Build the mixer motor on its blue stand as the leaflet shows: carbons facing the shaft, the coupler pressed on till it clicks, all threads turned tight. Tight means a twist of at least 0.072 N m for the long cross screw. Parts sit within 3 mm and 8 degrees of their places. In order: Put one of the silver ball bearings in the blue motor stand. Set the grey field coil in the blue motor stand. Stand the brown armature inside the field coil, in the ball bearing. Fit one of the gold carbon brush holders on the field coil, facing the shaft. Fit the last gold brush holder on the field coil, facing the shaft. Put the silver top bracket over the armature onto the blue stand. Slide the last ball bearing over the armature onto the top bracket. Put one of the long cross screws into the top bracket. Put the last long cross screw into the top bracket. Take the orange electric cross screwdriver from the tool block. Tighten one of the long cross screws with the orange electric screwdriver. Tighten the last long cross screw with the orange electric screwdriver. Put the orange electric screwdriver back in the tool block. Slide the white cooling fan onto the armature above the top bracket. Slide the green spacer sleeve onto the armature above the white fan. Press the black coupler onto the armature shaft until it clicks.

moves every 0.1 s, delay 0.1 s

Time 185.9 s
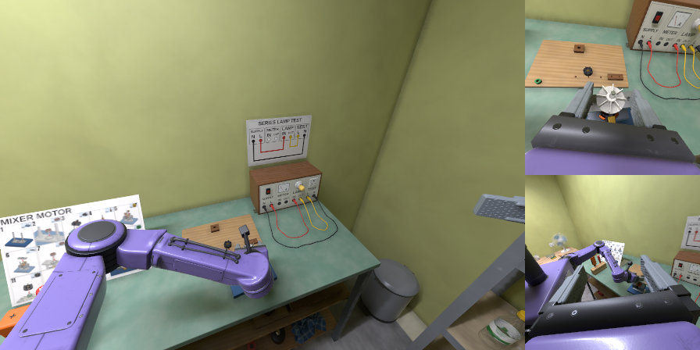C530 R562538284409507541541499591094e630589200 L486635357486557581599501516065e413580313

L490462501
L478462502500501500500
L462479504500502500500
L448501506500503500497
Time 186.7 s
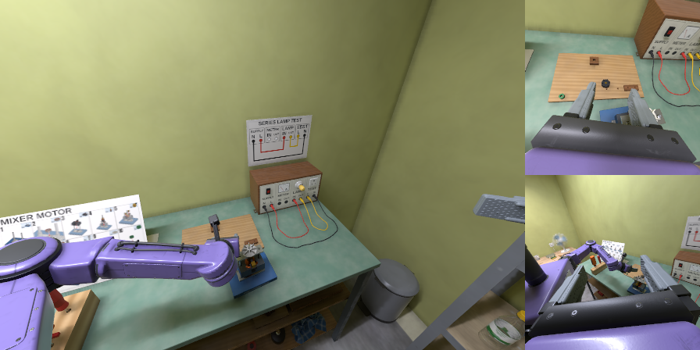C530 R562538284409507541541499591094e630589200 L461630360490557582599501511058e387581296

L434529506500503500500
L434529506500503499495
L436531506500503499500
L439534506499503500495
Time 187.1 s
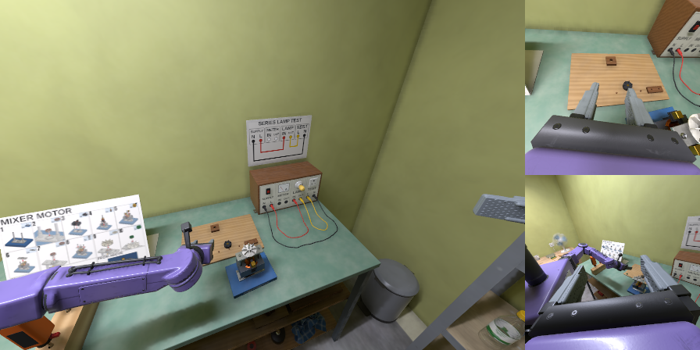C530 R562538284409507540541499591094e630589200 L440639363494557582600500508048e374584277

L452541504500503500500
L467547503500502500494
L483546501
L493540501
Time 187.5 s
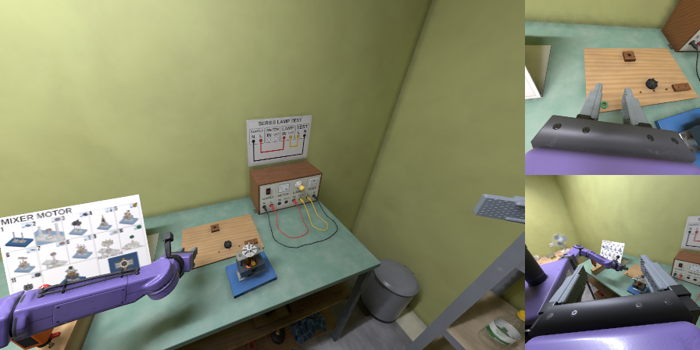C530 R562538284409507541541499591094e630589200 L428653364496557582600500505037e371586271

L498527500
hold
hold
hold
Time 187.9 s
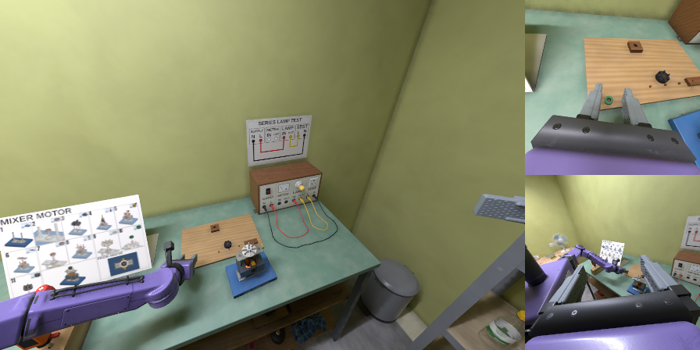C530 R562538284409507541541499591094e630589200 L427660364496557582600500505037e372587273

hold
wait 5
L499505504
L498511508
L498517507
